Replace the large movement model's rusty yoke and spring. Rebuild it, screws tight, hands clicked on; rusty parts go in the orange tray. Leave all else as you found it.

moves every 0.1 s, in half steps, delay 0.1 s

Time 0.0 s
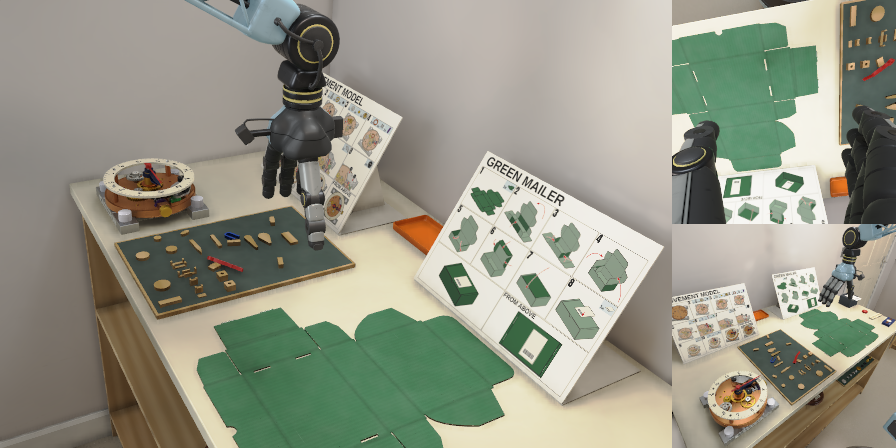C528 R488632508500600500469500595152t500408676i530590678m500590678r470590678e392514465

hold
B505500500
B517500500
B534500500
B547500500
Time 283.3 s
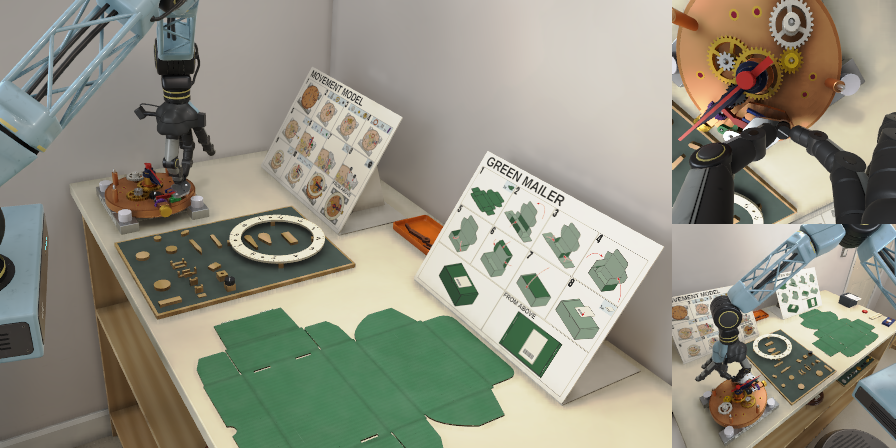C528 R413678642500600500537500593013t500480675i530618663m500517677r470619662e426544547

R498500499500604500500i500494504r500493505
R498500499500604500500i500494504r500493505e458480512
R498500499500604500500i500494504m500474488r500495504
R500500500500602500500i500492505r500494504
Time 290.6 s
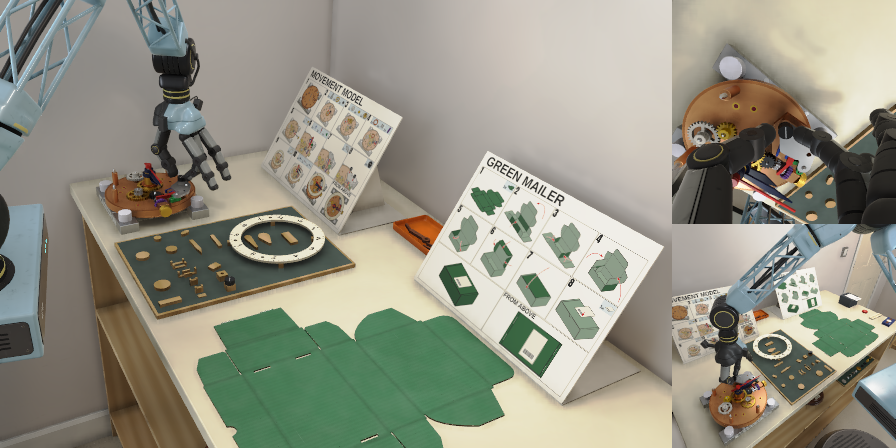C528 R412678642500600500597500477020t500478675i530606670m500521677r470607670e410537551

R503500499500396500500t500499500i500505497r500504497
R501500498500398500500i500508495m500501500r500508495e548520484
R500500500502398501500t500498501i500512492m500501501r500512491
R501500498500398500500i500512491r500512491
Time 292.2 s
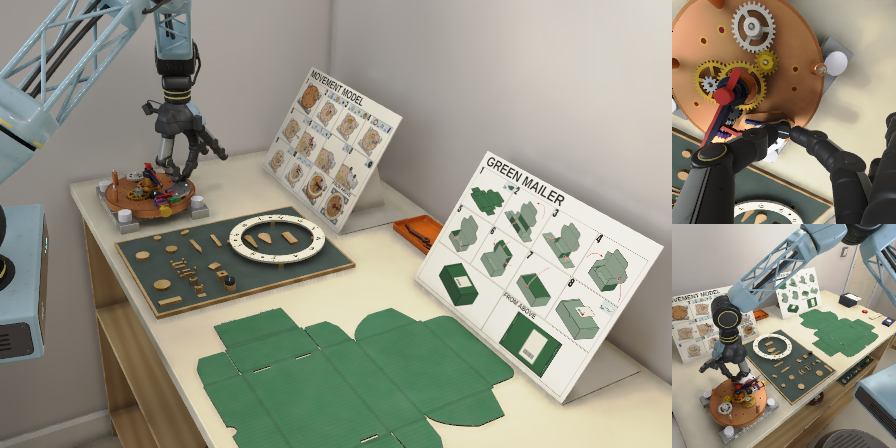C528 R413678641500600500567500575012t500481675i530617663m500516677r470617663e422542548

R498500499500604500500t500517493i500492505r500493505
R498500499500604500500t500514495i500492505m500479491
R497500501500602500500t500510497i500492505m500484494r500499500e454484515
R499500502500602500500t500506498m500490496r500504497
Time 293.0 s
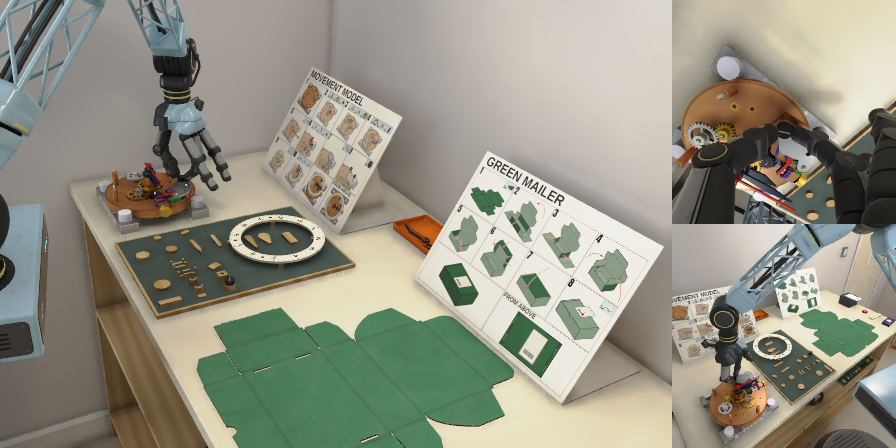C528 R413678642499600500587500451014t500482675i530606671m500519678r470609670e405536552

R500500500500440500500m500499500
R500502500500408500500t500499500m500500499
R501502498500396500500t500498500
R499500497500396500500t500496500m500503499
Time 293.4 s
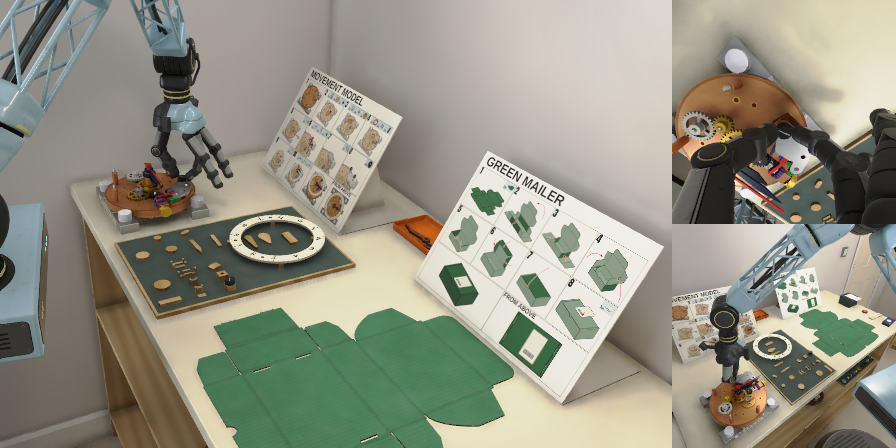C528 R413678642500600500600500491016t500480676i530606671m500520678r470607671e412538550

R501500498500396500500t500496499e553520484
R500500500501396503500t500497500
R503500499499398502500t500498500i500509494r500508495
R503498499500398500500i500513491r500513490
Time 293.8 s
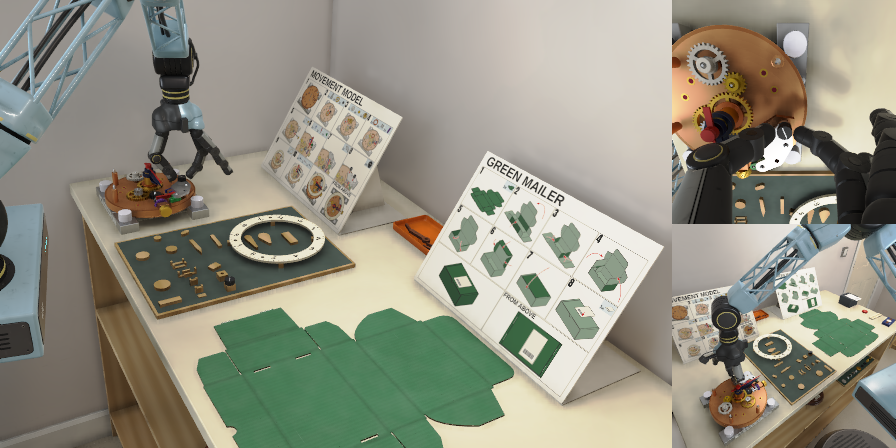C528 R413678641500600500580500560022t500477675i530607670m500522678r470607671e422542548

R500500500500398500500t500501501i500517487m500498501r500517487
R500500500500400500500t500504501m500496501e547528488
R500502500499406502500m500496500
R500502500500436500500t500505500m500494500
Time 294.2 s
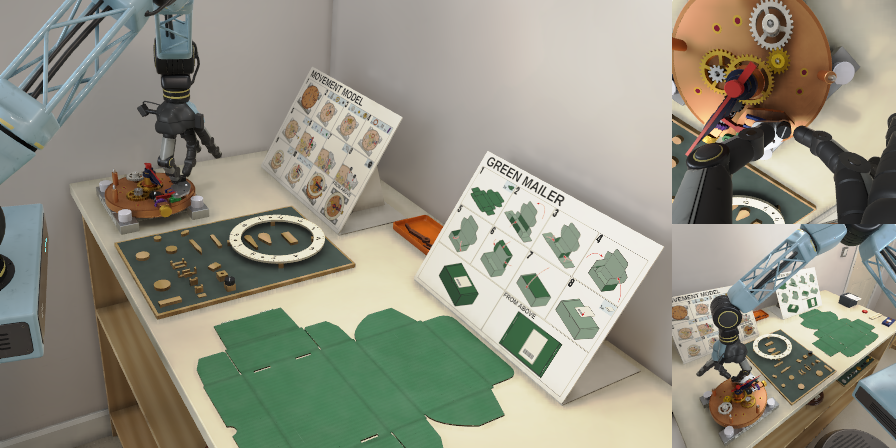C528 R413678642500600500521500598019t500478676i530623658m500520679r470621660e431547545

R500502500500476500500t500501500m500494500
R500502500500530500500t500507497i500498502m500491496r500501499
R501502498500572500500t500513494i500493506m500481491r500497503
R499500497500596500500t500519491m500474486r500493506e461474509
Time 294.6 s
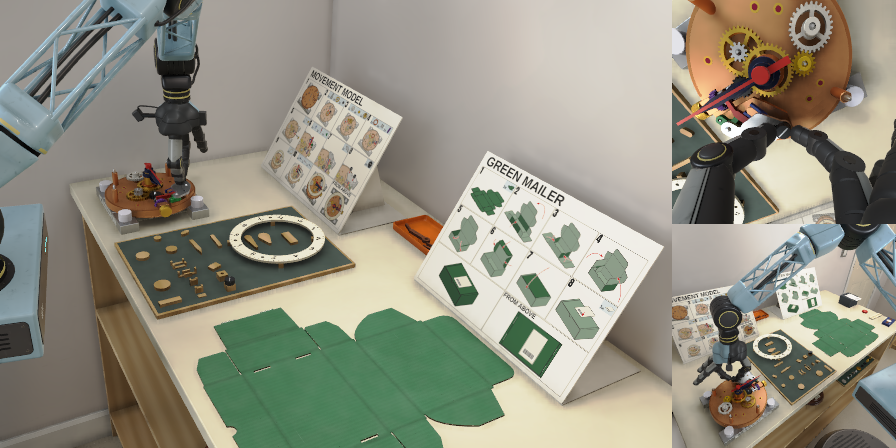C528 R413678642500600500516500599014t500480676i530624658m500517678r470623659e429546546

R498500499500604500500t500518492i500492506r500491508
R500500500500604500500i500492506m500474488r500491507
R498498499500604500500t500517493i500492506r500492506
R498498499500602500500i500492505r500492505e456480511
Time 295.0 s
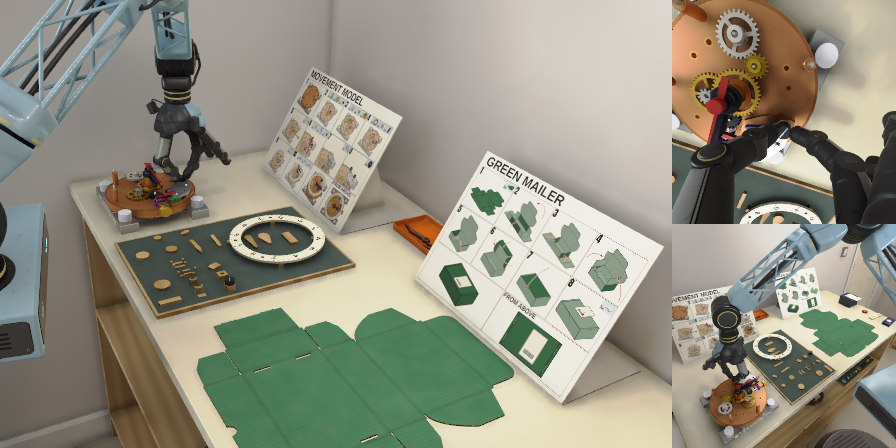C528 R413679641500600500577500564012t500481675i530614665m500517677r470613667e420541548

R498500499500604500500i500492505r500495503
R500500500500604500500i500492505
R499498502500602500500i500492505r500495503
R499498502500602500500i500492504r500494503e455486513
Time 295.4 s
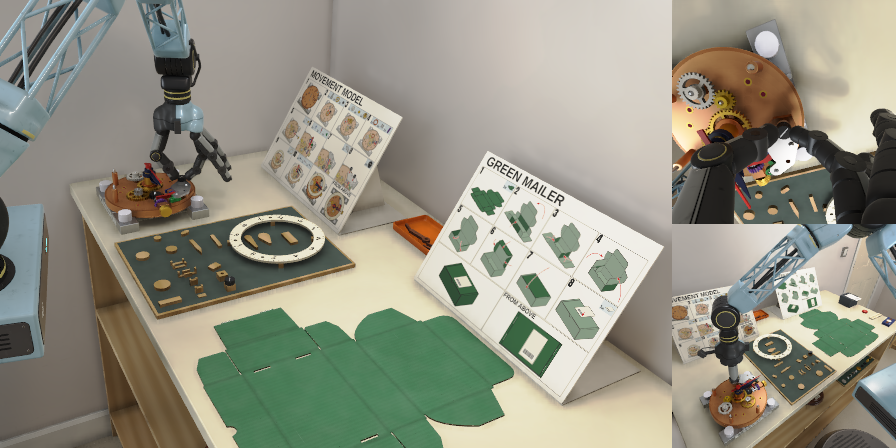C528 R413679641499600500600501497012t500482675i530605671m500517677r470607670e411537551

R499498502501588498500t500510496i500497501m500484493r500497502
R497498501501550498500t500501499i500504498m500497499r500503498
R497498501500502500500t500499500i500506497m500501500
R500498500500448500500t500498500
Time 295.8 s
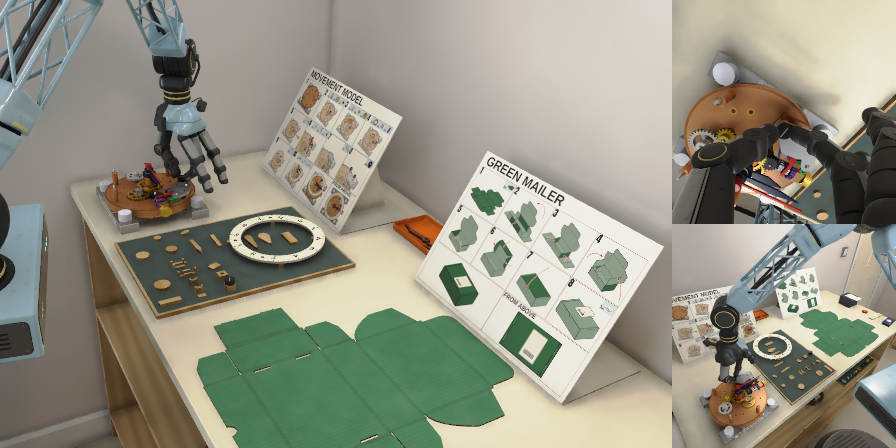C528 R413678642500600501586500450013t500482675i530602673m500519678r470605672e406536552

R500498500500412500500m500499499e542512488
R500500500500398500500t500498500m500500499
R501500498500396500500t500497500m500502499
R501500498500396500500e549518487
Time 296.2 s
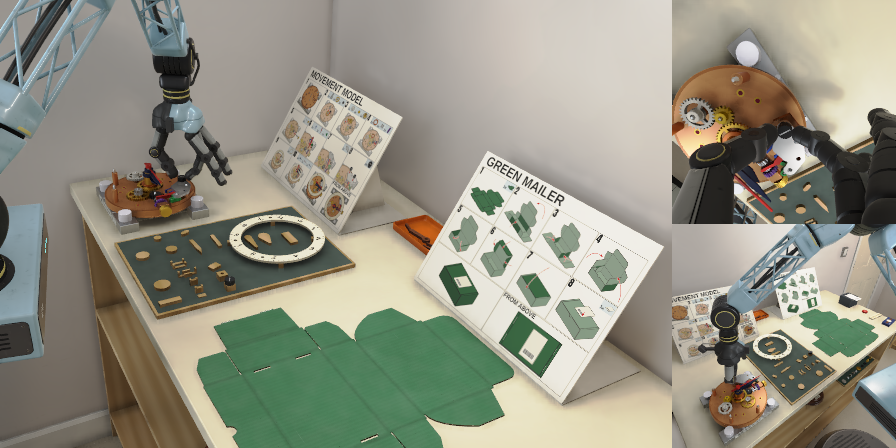C528 R413678642500600500600500506016t500480675i530605672m500519677r470607670e414538550

R499500497500396500500i500503498m500502500r500502499
R503502499500398500500t500498501i500511493r500510493
R500500500500398500500t500498501i500515490m500501501r500513490e549526487
R500500500500398500500t500500501i500517487m500500501r500515488
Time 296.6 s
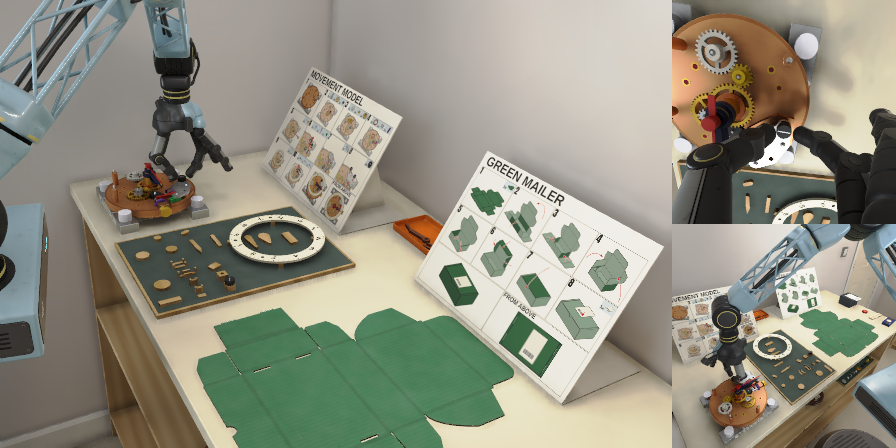C528 R413678641500600500570500571020t500477675i530611668m500521677r470612667e424542547

R503500499499400502500t500504501m500497501
R500500500499402502500t500505500m500495500
R500500500500428500500t500505500i500502498m500495500
R500502500t500501500m500495500
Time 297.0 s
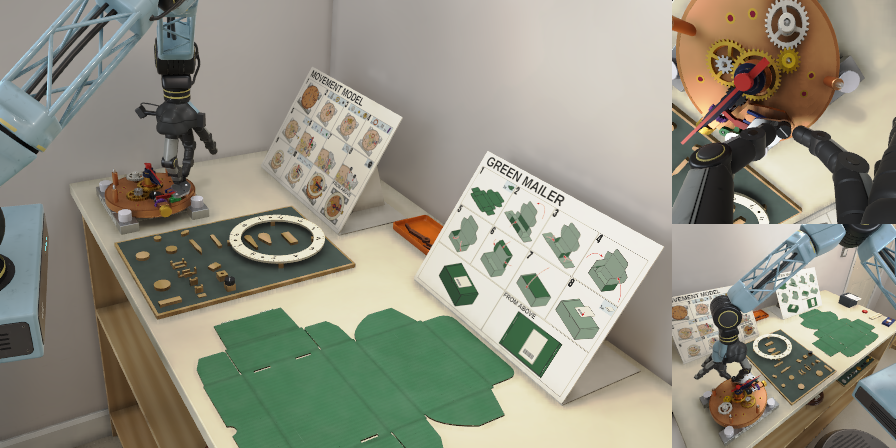C528 R413678642500600500509500600016t500480676i530625657m500519678r470624657e432547545

R500502500500520500500t500505498i500499501m500494498e497498501
R500502500500566500500t500506498i500496503m500492497r500496503
R500502500500594500500t500507498i500494505m500492497r500495505
R498502499500602500500
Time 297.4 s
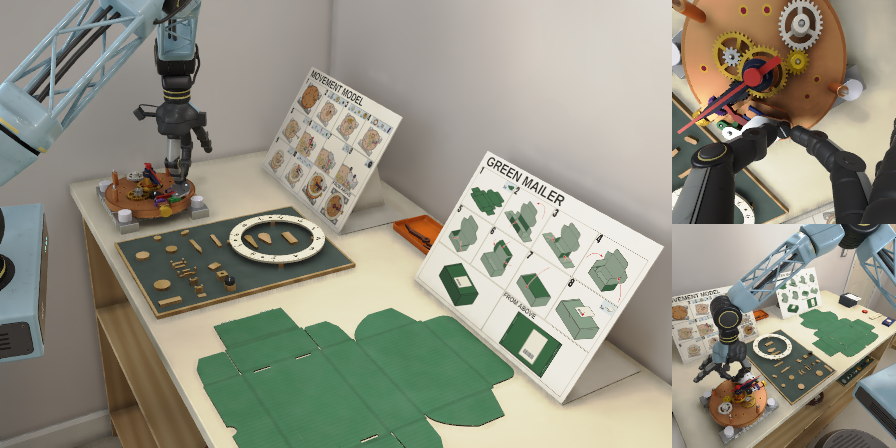C528 R413678642500600500529500596013t500480676i530622659m500517678r470622659e428545546

R500502500500604500500i500495504r500495504e458476510
R500502500500604500500r500498501
R500500500500604500500
R498500499500604500500i500498501r500498501
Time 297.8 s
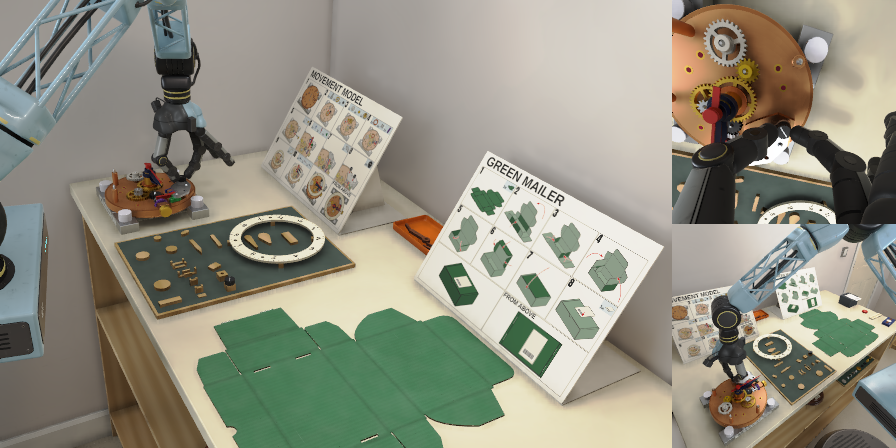C528 R413678641500600500585500553013t500481676i530617663m500517678r470617663e419540549

R498502499500604500500e455484513
R499502502500602500500
R499500502500602500500
R499500502500594500500t500504499m500494498
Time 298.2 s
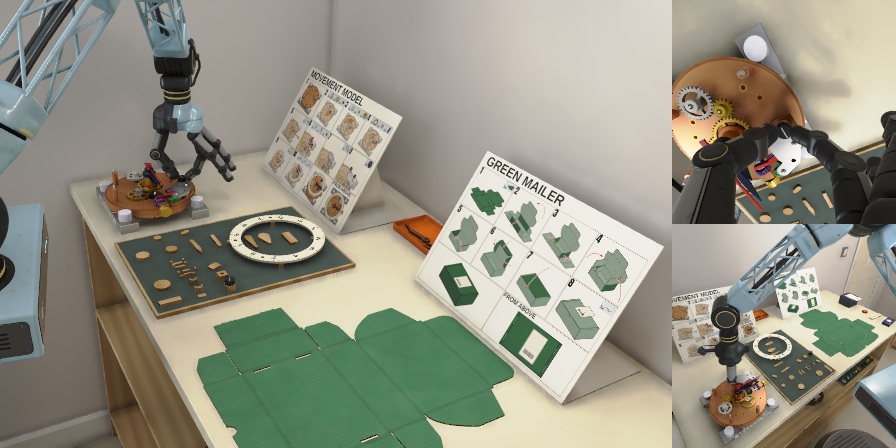C528 R413678641499600500598501483013t500481676i530615664m500518678r470616664e409537551

R499500502501558498500t500501500m500498500
R500498500500522500500t500499500m500500499r500501500
Rm500500499
R500500500t500498500m500500499
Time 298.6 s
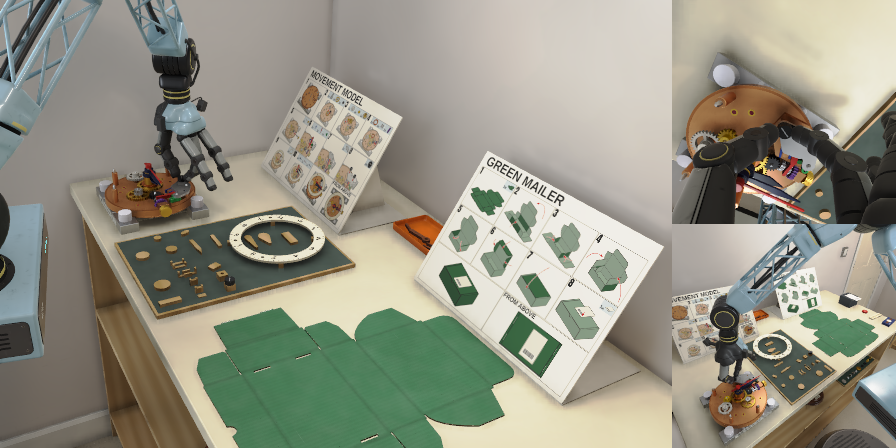C528 R413678642499600500586501449015t500481676i530615664m500519679r470617664e406536552

Rt500498500m500501500r500499500
Rt500495500m500503500
Rm500505500
hold
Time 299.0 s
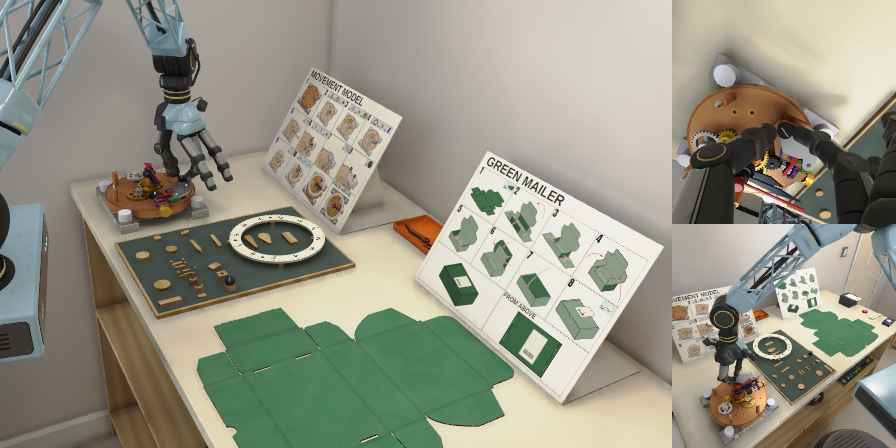C528 R413678642499600500586501450021t500477676i530615664m500522678r470615664e406536552

R500500500500494500500t500498500i500504497m500501500r500504497
R501500498500460500500i500507495r500506495e522506494
R501500498501422498500i500507495r500507495
R502500496501400498500i500506496m500499500r500505496
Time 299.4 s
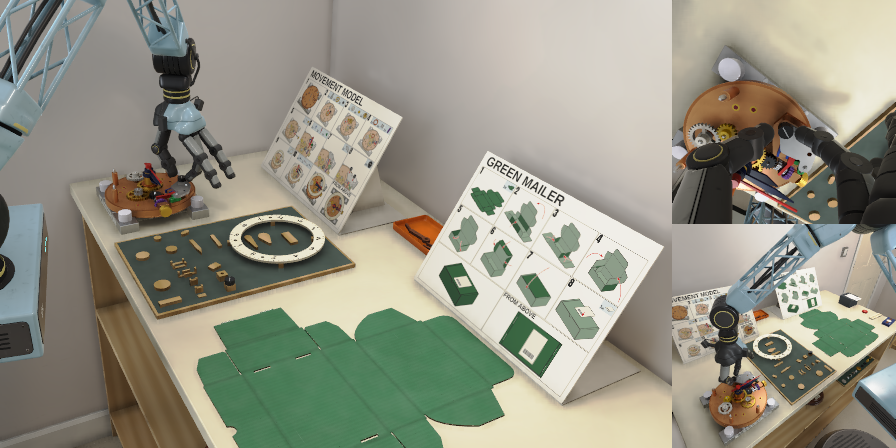C528 R413678642500600500597500474024t500476676i530621660m500523678r470621660e409537551

R498500499500398500500r500504497e549518487
R500500500500398500500
R503500499500398500500i500501499
R501500498500396500500
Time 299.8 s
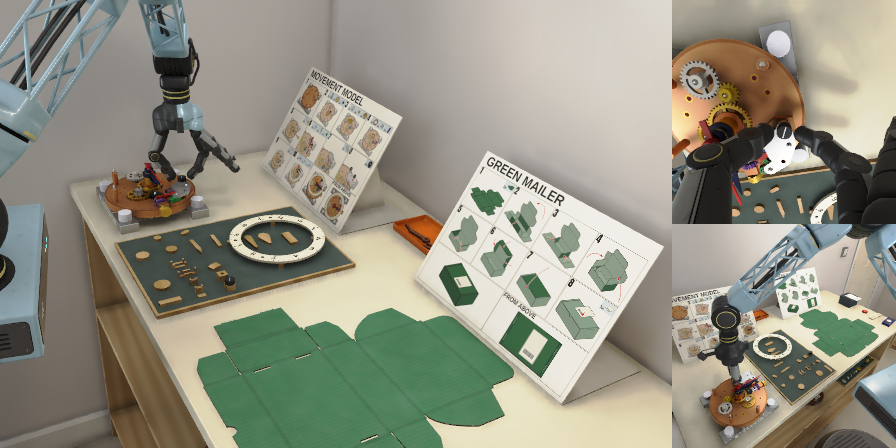C528 R413678642500600500590500544024t500476676i530623659m500523678r470625657e418540549

R501498498499396502500e551526488
R503500499499398502500t500502500i500502498m500499500
R502500501500400500500t500505500m500496500
R499500502500400500500t500506500m500495500e546530490
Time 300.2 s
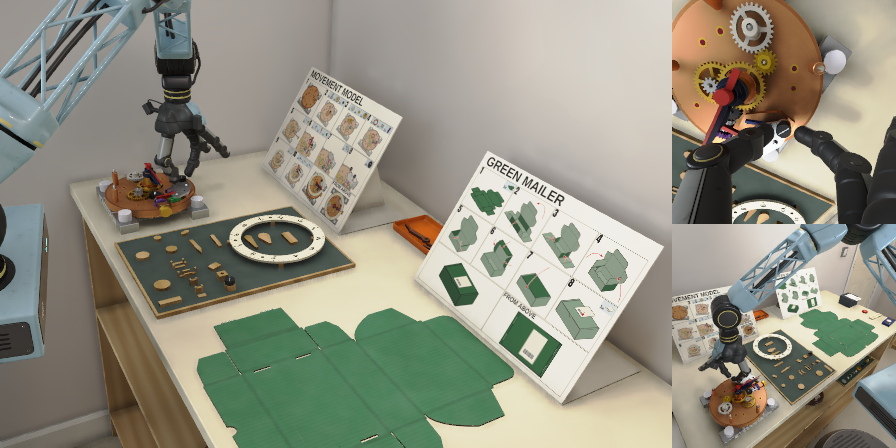C528 R413678642500600500538500593022t500477676i530623659m500522678r470625657e427545546

R500502500500418500500t500506500m500495500
R503504499500456500500t500503500m500495500
R500502500500504500500t500500499m500495500
R500502500500554500500t500507497i500501499m500491496r500498502
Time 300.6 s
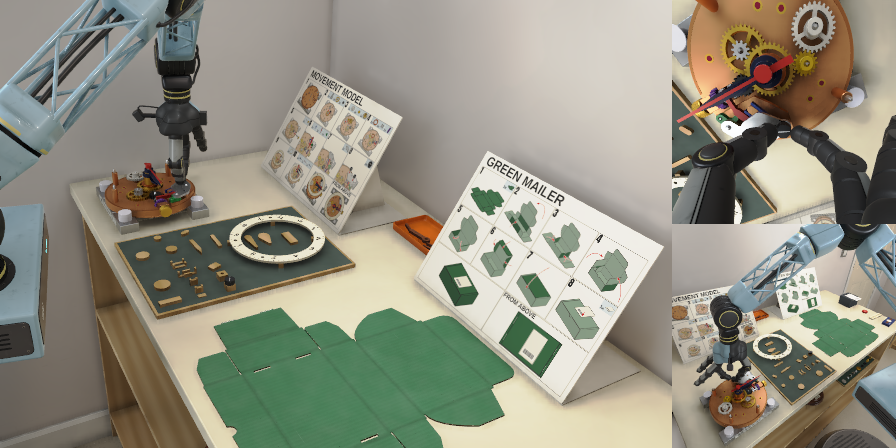C528 R413678642500600500504500600015t500480677i530622659m500518679r470625657e432548545

R500502500500588500500t500514494i500498502m500482492r500493506e466478509
R498502499500602500500t500520492i500494505m500474487
R498500499500604500500t500518493i500492507m500477489r500493506
R498500499500604500500t500513495i500492506m500483492r500492506
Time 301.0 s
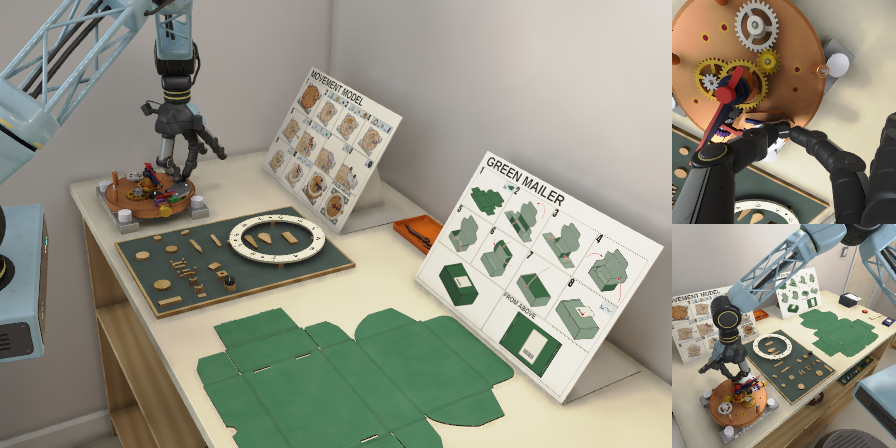C528 R413678641500600500564500577011t500482675i530617664m500516677r470618662e424543547

R498500499500604500500t500509497i500496503m500488495r500492506
R500500500500604500500t500504499m500494498r500495503e458480512
R499500502500602500500i500502499
R499500502500602500500i500503497
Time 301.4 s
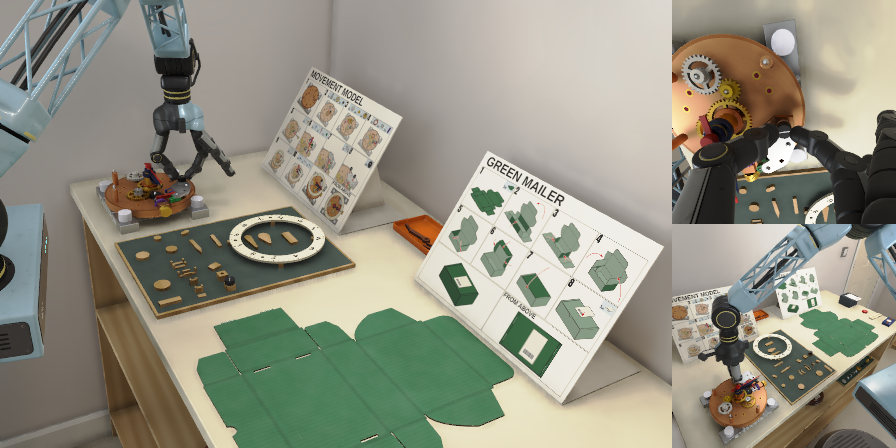C528 R413678641499600500599501515012t500482676i530613667m500517678r470611667e415539550

R499500502501602498500i500505496r500502498
R499500502501600498500t500504499i500504497m500494498e455488513
R499500502500570500500t500501499i500503498m500497499r500501500
R500500500500530500500t500499500i500501500m500499500r500499501
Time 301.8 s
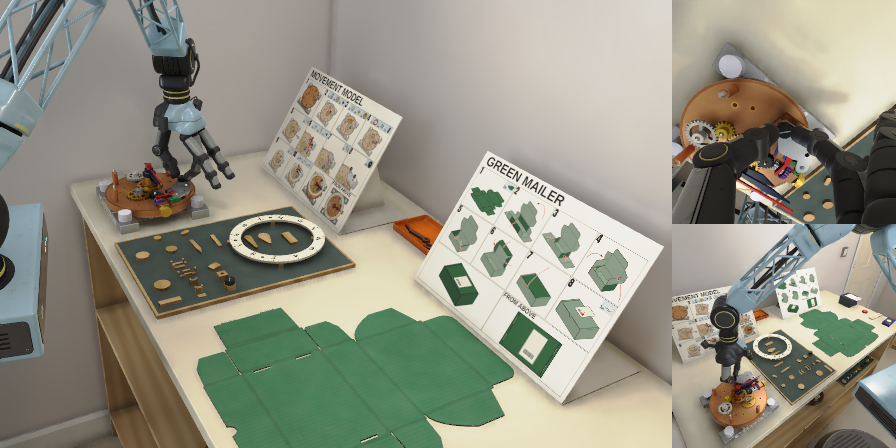C528 R413678642500600500588500452013t500482676i530616665m500518678r470613666e407536552

R500498500500474500500m500500499
R500500500500428500500t500498500m500501500
R500500500500402500500
R501502498500396500500t500497500m500502500
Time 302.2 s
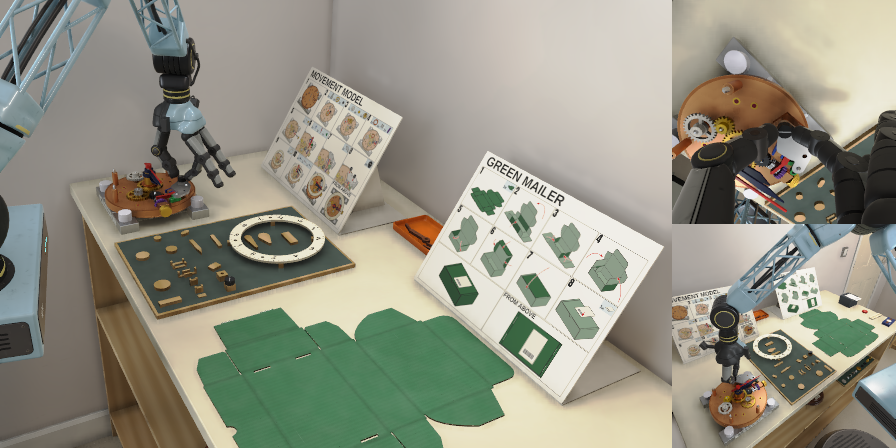C528 R413678642500600500599500488016t500480676i530614666m500519678r470611667e411537551

R499500497500396500500t500495500m500504500e550518485
R501500498500396500500t500496500m500503500
R503500499502398501500i500503498r500504497
R500498500500398500500i500507494r500508494
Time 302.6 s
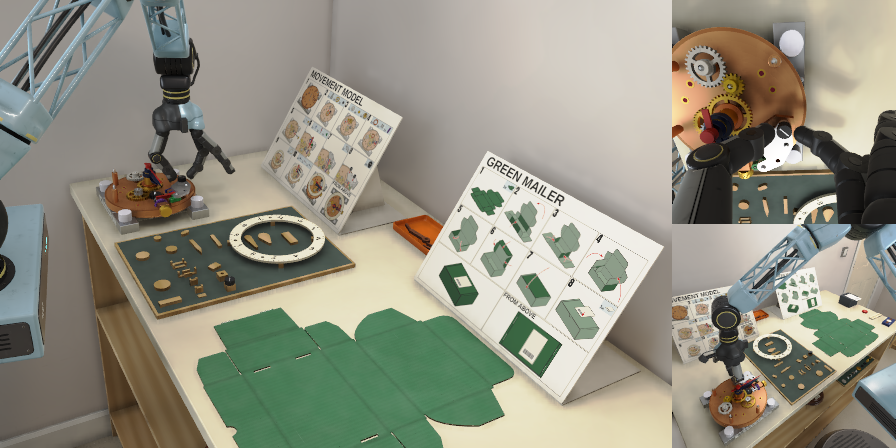C528 R413678642500600500582500557023t500476676i530614666m500523678r470612667e420541548

R500500500500398500500i500509492r500513490e551526488
R500500500499398502500t500504500i500509492m500496500
R503502499499400502500t500505500m500495500
R500500500500412500500m500495500
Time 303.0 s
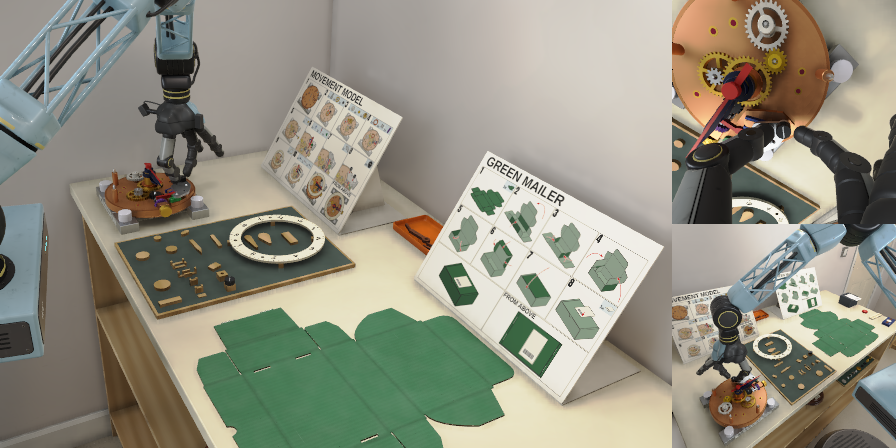C528 R413678641500600500524500597019t500478676i530624658m500520678r470624658e430546546

R500502500500448500500t500505500m500495500
R500502500500494500500t500499500m500495500
R501502498500546500500t500505498i500498501m500493497r500499501e486492503
R501502498500580500500i500495504r500495504
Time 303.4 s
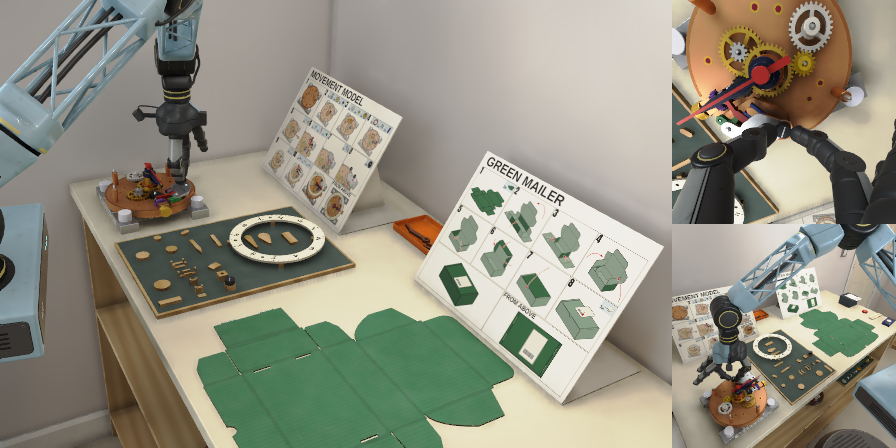C528 R413678642500600500513500599014t500480676i530624657m500517678r470624657e431547545

R501502498500598500500t500507498i500494505m500492497
R498500499500604500500t500506499i500497503r500495504
R498500499500604500500i500496503r500495504e455474513
R500500500500604500500t500505499i500496503
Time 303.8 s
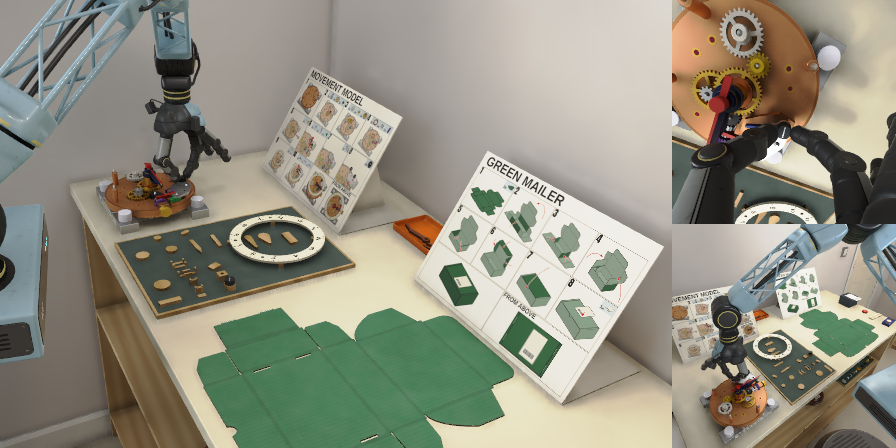C528 R413678641500600500575500567013t500481676i530619661m500517678r470619662e422542548

R500500500500602500500
R498500499500602500500
R500500500500602500500e455484513
R499500502500602500500
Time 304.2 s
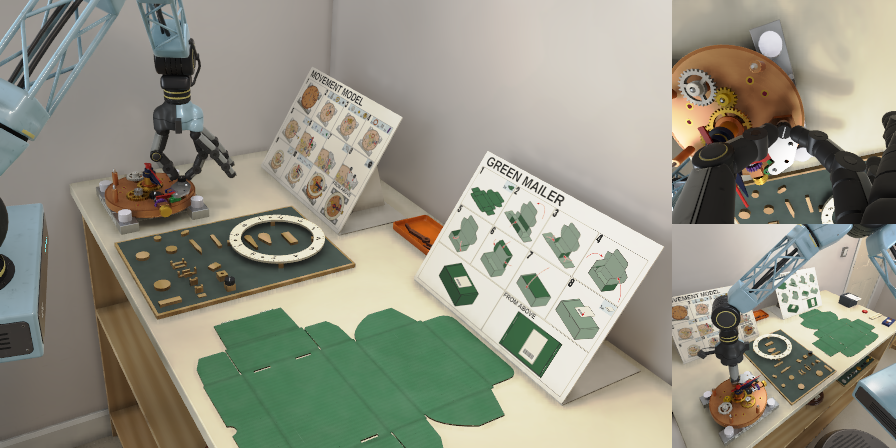C528 R413678641499600500600501501013t500481676i530616664m500517678r470616664e413538550

R499500502498602499500
R499500502498578499500t500502499m500496498e465492511
R499498502501540498500t500499500m500500501
Rm500500499
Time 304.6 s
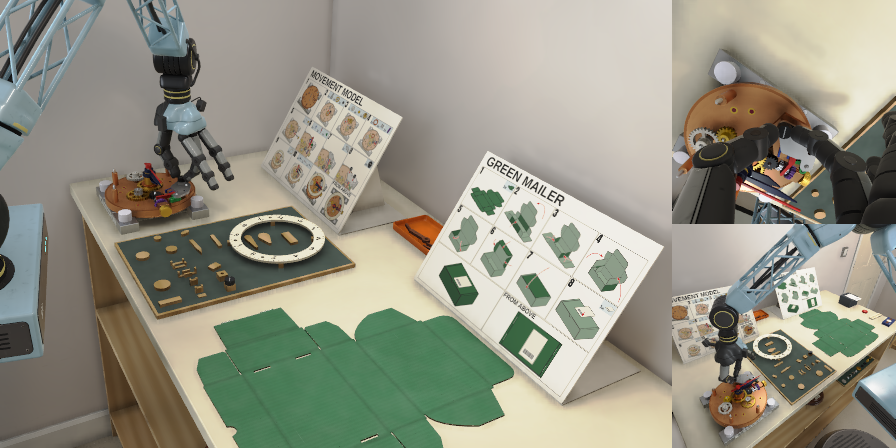C528 R413678642500600500586500449014t500482676i530616664m500518678r470616664e406536552

Rm500501500
Rt500498500
Rt500497500m500501500
Rt500495500m500504500
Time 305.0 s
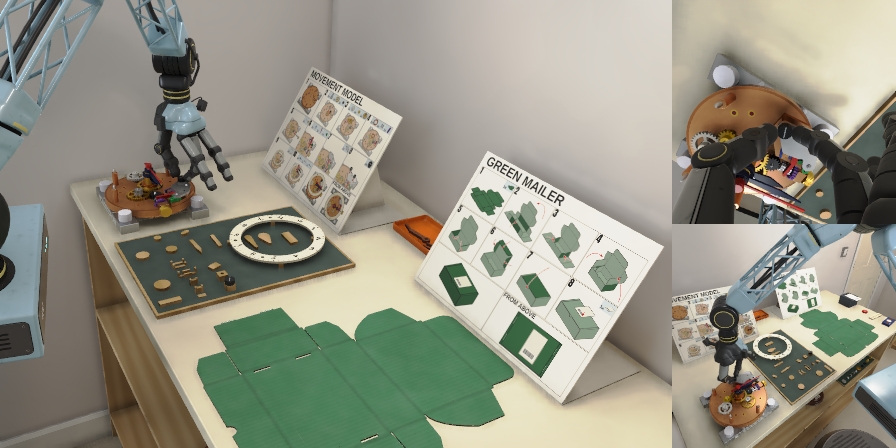C528 R413678642500600500586500449017t500480676i530616664m500520679r470616664e406536552

Rm500505500
Ri500501500m500503500r500501500
Ri500505497r500504497
R499500497500478500500t500499500i500506495m500499500r500506495
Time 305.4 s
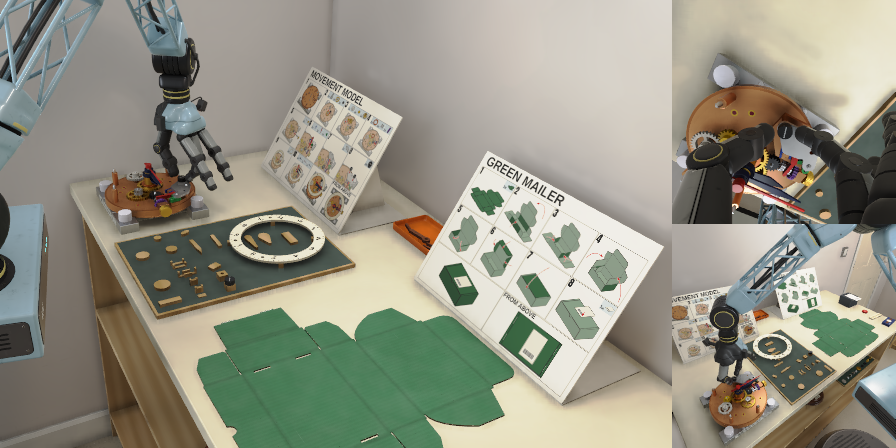C528 R413678642500600500586500449025t500476676i530618663m500524679r470618663e406536552

R499500497500440500500i500506495r500506495
R501500498500410500500r500505496
R501500498500398500500i500503497r500503497e552518486
R500500500500396500500
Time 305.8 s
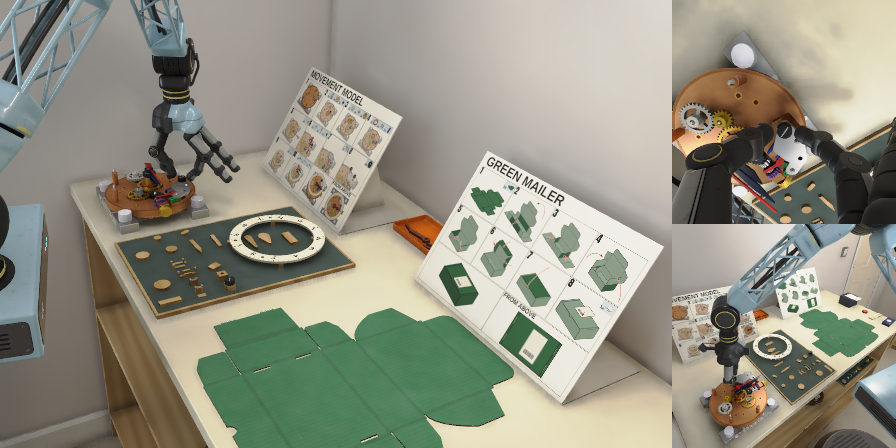C528 R413678642500600500600500510024t500475676i530623658m500523679r470623659e412538550

R501500498499396502500i500501499r500501499
R500500500499396502500r500504496
R501500498500398500500
R501500498500398500500r500504496e549524487
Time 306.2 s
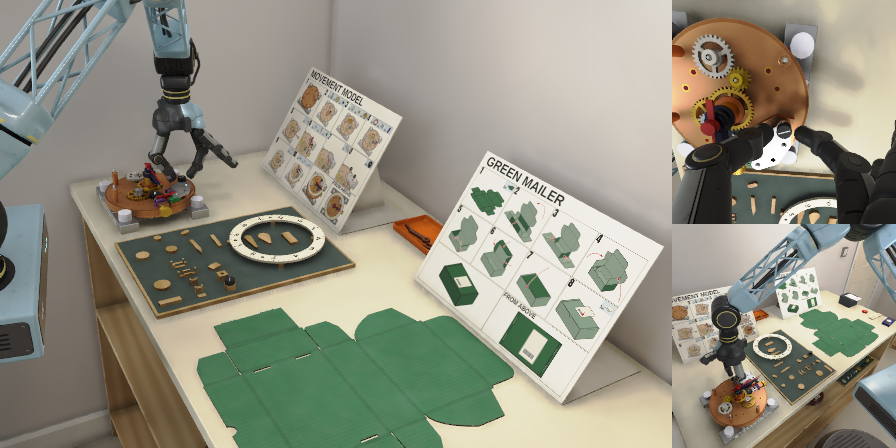C528 R413678642500600500574500567024t500475676i530625657m500523679r470622660e422542548

R501500498500398500500r500503497
R502500501499400502500
R499500502499406502500t500501500m500498500r500503497
R500500500500436500500
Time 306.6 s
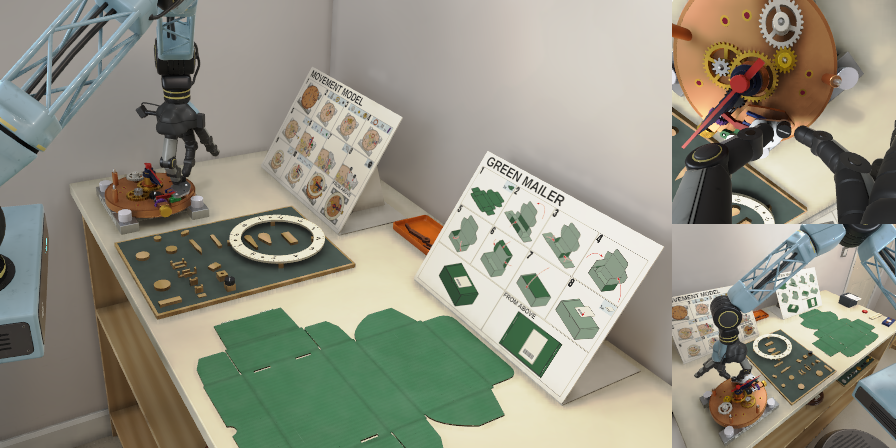C528 R413678642500600500513500599024t500475676i530625657m500523679r470621660e431547545

hold
R500502500500496500500t500501500r500503497
hold
hold
